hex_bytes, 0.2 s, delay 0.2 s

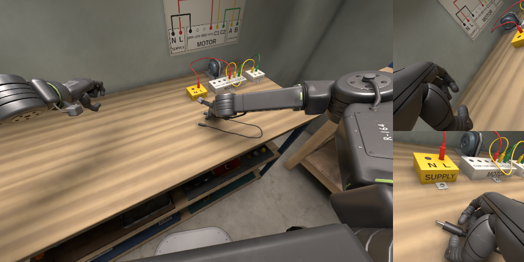R 53 450 472, -37 92 15, 37 0 93, 11, tips 14 23 91, 14 56 92, 5 37 63, -8 34 55, -18 33 50. L -301 285 363, 5 92 39, -11 39 -91, 14, tips 14 -21 90, 15 -58 92, 5 -37 63, -8 -33 55, -18 -33 50. Base. Head -8 50. Camera 451, 0 77 64, 100 0 0

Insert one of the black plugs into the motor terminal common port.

800800800800800800F0B7FF8407FF8007C07FF800800800800800800800800800800800800800800800D47800800800800800800800800800800800800800800800800800800800800
